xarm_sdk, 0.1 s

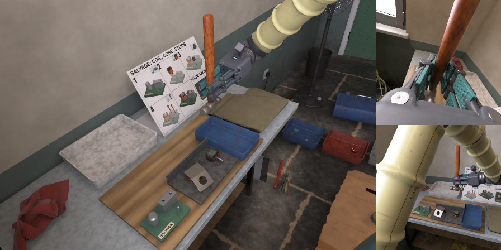R 701 5 316, -30 92 -26, 95 31 0, 21. Camera 100 297 718, 74 -26 -62, -39 -92 -8
arm.set_servo_cartesian([700.6, 4.6, 316.3, 179.3, -75.0, 108.7])
arm.set_gripper_position(163)

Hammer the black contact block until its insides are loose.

arm.set_servo_cartesian([702.6, 3.8, 204.1, 180.7, -75.5, 109.3])
arm.set_gripper_position(248)
